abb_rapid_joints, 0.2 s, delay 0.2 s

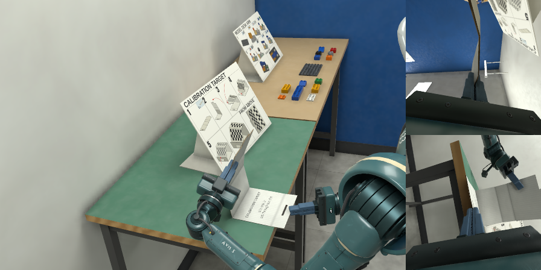R joints 15 27 -58 99 -131 -2 -111, 427 56 5, 57 82 -7, 5 4 100, 1. L joints 20 18 5 81 -59 72 75, 537 188 178, 36 -88 31, 81 46 36, 1. Torso joints 422. Base. Camera -270 793 844, 74 -47 -48, -58 -81 -10
T_ROB_R: MoveAbsJ [14.6,26.7,-58.0,99.2,-131.4,-1.5,-110.9], vmax, fine, tool0;
T_ROB_R: g_MoveTo 1.0;
T_ROB_L: MoveAbsJ [19.6,18.0,4.9,81.1,-59.2,72.1,75.2], vmax, fine, tool0;
T_ROB_L: g_MoveTo 1.2;
Set_torso [422.1];
Set_base [0.0,0.0,0.0];

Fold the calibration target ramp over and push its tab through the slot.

T_ROB_R: MoveAbsJ [14.7,26.8,-57.2,100.1,-131.1,0.9,-110.6], vmax, fine, tool0;
T_ROB_R: g_MoveTo 0.5;
T_ROB_L: MoveAbsJ [20.5,18.0,5.4,81.3,-63.7,79.9,53.9], vmax, fine, tool0;
T_ROB_L: g_MoveTo 0.0;
Set_base [0.1,-0.2,0.0];
